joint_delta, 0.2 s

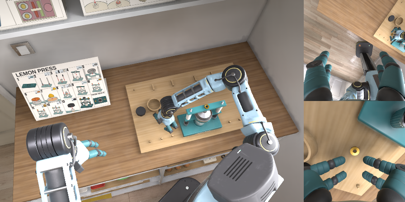R joints 100 37 -125 103 -87 58 64, 451 -152 898, 0 5 -100, -100 4 0, 33, tips 18 -25 110, 19 24 110, -19 24 109, -19 -25 110. L joints 160 36 -129 74 -42 115 -60, 412 262 1386, 0 0 -100, 0 -100 0, 112, tips 19 66 131, 19 -66 131, -19 -66 131, -19 66 131. Torso joints 757. Base. Camera 173 210 2047, 33 -32 -89, -69 -72 0

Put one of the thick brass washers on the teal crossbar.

R487501499499478490581499i500500500m500500500r500500500 L500499500499500500499500
